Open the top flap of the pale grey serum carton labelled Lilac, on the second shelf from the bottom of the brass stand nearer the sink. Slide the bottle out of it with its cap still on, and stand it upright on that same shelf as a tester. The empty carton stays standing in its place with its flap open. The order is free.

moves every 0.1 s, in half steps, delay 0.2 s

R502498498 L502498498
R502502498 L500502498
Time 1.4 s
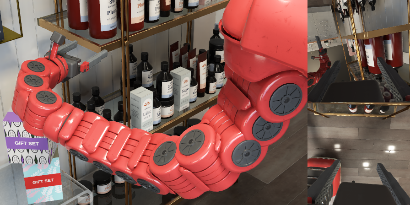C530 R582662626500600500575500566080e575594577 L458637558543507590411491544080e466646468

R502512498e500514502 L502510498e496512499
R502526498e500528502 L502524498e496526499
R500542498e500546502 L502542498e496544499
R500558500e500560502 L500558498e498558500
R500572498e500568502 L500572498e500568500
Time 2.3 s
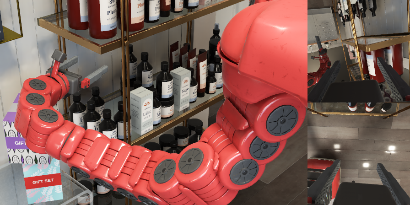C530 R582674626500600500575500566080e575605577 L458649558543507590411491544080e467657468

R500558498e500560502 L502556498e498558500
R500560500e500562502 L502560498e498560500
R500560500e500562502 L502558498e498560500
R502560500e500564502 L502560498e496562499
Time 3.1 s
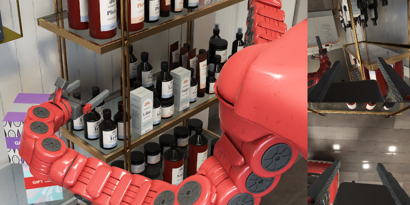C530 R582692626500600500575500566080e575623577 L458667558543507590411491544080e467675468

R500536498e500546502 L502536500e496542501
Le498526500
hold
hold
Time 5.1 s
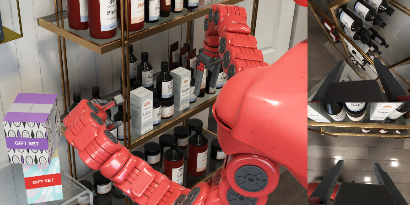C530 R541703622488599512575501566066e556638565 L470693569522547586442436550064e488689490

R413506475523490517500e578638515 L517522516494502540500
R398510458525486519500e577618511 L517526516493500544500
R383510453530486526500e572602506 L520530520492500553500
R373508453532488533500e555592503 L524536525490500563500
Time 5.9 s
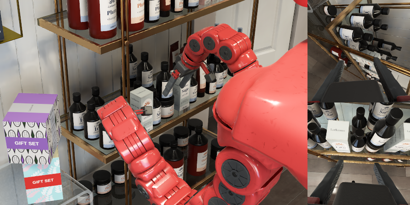C530 R514701618466586538573498569066e570666566 L475703575496559581478420557064e502696495

R452490486515498519500 L535534538486502579500
R475494493 L537530540488502581500
L539530542488502581500
L540530547488502579500
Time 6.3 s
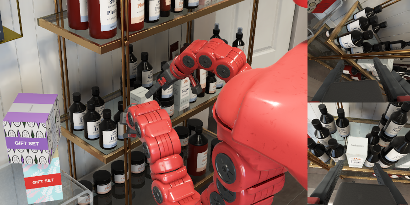C530 R501701615454576547571500570066e570674564 L480709580474559577511423563064e512703496

L541524551488502579500
L544524556488502579500
L545516560488502579500
L548512567488502579500
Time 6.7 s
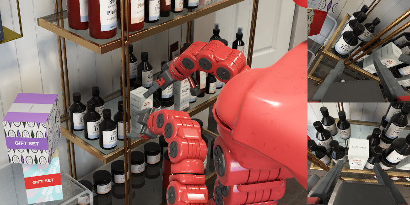C530 R500701615453574548571500570066e570675563 L486714588450547573543440568064e523709497

L548502575488500579500
L549494581488500579500
L550488585488500579500
L551484583487500575500
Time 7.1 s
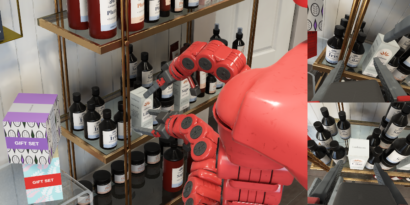C530 R500700614453574548571500570066e570675563 L493716599435527571563466570064e534712503

L549488573490502563500
L540492555490502549500
L528500532492502529500
hold
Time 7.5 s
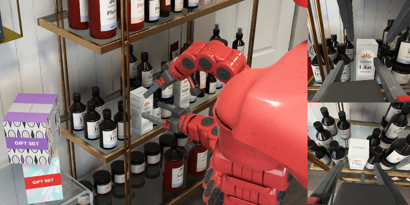C530 R500700615453574548571500570066e570675563 L499713610429508570570491571064e545711511

hold
hold
hold
hold
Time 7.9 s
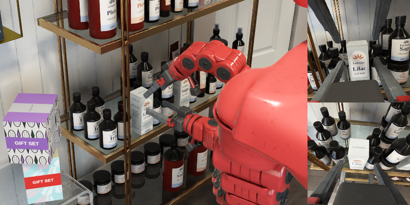C530 R500700615453574548571500570066e570675563 L502713613429503571571500571064e551709515

L498498498500500500500
hold
R500496498
R501494496 L499496496
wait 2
L498496498
hold
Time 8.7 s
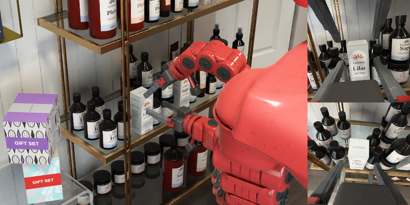C530 R500700614453574548571500571066e570675563 L502713613429503571571500571064e551709515

hold
R495502503 L493496505
R490506508 L484498511
R478514516 L473498523
R471520521 L466500530
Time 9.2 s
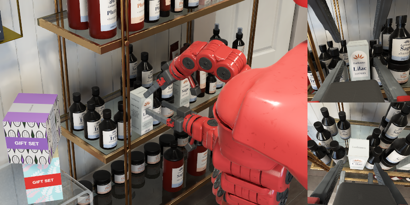C530 R500700615453574547571500570066e570675563 L501713613429503571571500571064e551709515

R473524523 L462498537
R475526522 L460502537
R482524517 L462500535
R485520513 L470500529
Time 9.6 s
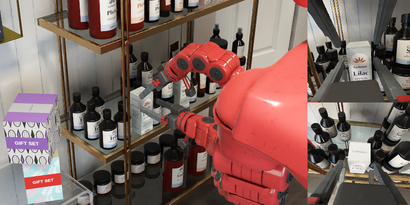C530 R496703618452574547571500571066e566676562 L496714618429503570571500571064e551706519

L482496521
R495506503 L491496513
hold
hold
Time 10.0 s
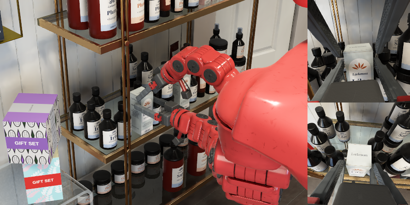C530 R494707620453574547571500571066e563678562 L491714623429503571571500571064e549701526

R500498498500498500500
R500498498500498500488 L500496498500500500490
hold
hold
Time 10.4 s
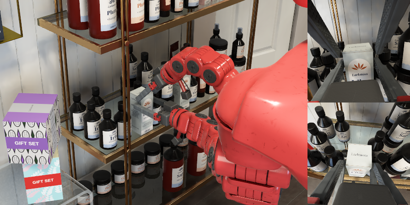C530 R494707620452574547570500571066e563678562 L491714623429503571571500571064e548701526

hold
L499496496
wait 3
R500494498
R500490498
R498482500
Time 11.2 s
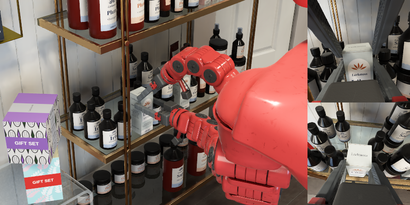C530 R494707620452574547570500571056e563678562 L491714623429503571571500571055e548701526

R498476500
R495466503
R493458507
R485450515506502503500
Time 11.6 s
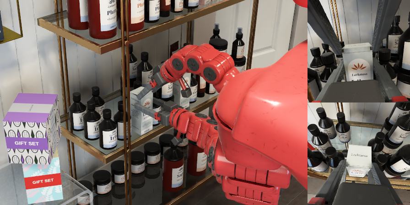C530 R494705620452574547570500571056e562677562 L491714623429503571571500571055e548701526

R477444524509502508500
R469448531512502511500
R462456537514500513500
R457468541516500513500
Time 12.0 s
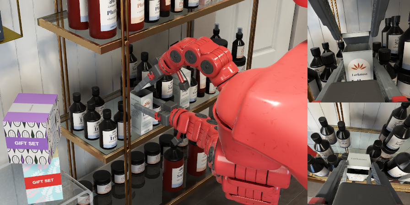C530 R491698623451573548571501571056e559673562 L491714623429503571571500571055e548701526

R455476544516500513500
R455488544516500513500
R457498541514500513500
R463504533514500513500
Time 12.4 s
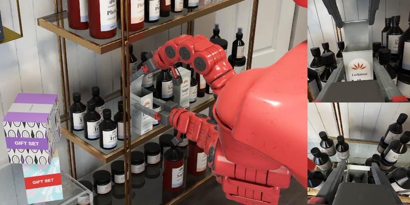C530 R484694630446565553571500571056e553671562 L491714623429503571571500571055e548701526

R473508525510500510500
R480508518509500508500
R487504512507500505507
hold
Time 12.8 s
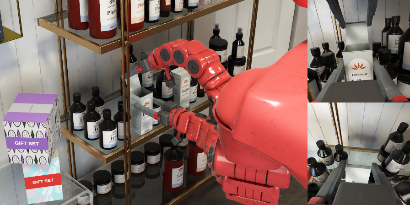C530 R480695634443560556570501571056e550673562 L491714623430503571571500571055e548701526

hold
hold
R501500496500500498500
R508500489497500495500
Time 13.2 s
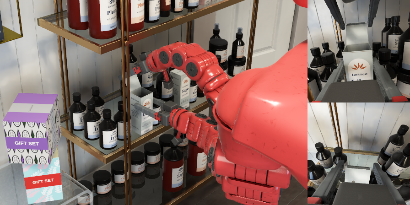C530 R479695636442557558570500571063e550674561 L491714623429503571571500571055e548701526

R516502481491500492500
R531504467485500485500
R543508456478500477500
R548514450473500472500
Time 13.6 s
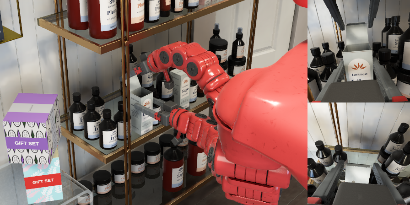C530 R480696634443560557570500571063e550674561 L491714623429503571571500571055e548701526

R546520452469500469466
R538522461471500472500
R528518471476500477500
R518510481485500485500
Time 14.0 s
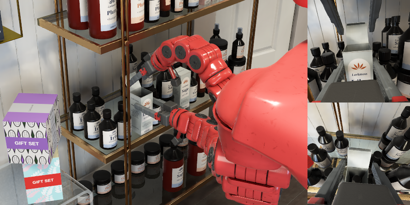C530 R487699627453575547570500571043e550668562 L491714623429503571571500571055e548701526

R511506488
R504500493
hold
hold
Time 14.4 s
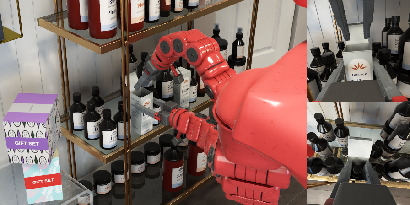C530 R489701625458581542570500571029e548665562 L491714623429503571571500571055e548701526

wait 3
R500506498500502500500
R498516498
R498526498
R498532498
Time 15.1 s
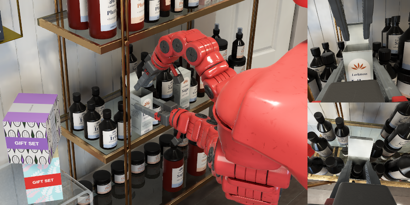C530 R489702625458581542571500571029e547666562 L491714623429503571571500571055e548701526

R500536498
R500538498e500518492
R500536498e499518494
R501532496
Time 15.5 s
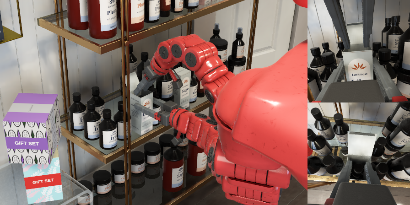C530 R489707625458581542571500570029e548669561 L491714623429503571571500571055e548701526

hold
hold
R500500500500500500500
R500498500500500500494
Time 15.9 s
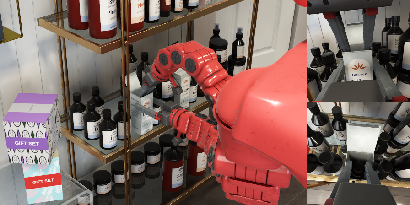C530 R489711625459581542571500570029e548671560 L491714623429503571571500571055e548701526

hold
hold
R500496498500500500494
hold
